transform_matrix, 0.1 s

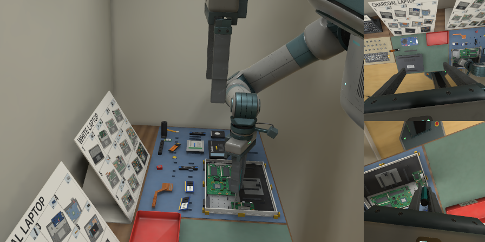R 372 -124 95, 1 0 -100, 49 87 0, 19. L 485 194 513, 0 0 -100, 0 -100 0, 128. Base. Camera 550 908 736, -1 -92 -39, -100 -1 3
right matrix: -0.872 0.490 0.005 0.372 0.490 0.872 -0.004 -0.124 -0.007 -0.001 -1.000 0.095; gripper: 0.019
left matrix: 1.000 0.002 -0.002 0.485 0.002 -1.000 -0.001 0.194 -0.002 0.001 -1.000 0.513; gripper: 0.128
base: 0.000 0.000 0.000

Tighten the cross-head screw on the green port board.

right matrix: -0.866 0.501 0.004 0.372 0.501 0.866 -0.002 -0.124 -0.005 0.001 -1.000 0.092; gripper: 0.000
left matrix: 1.000 0.002 -0.002 0.486 0.002 -1.000 -0.001 0.194 -0.002 0.001 -1.000 0.513
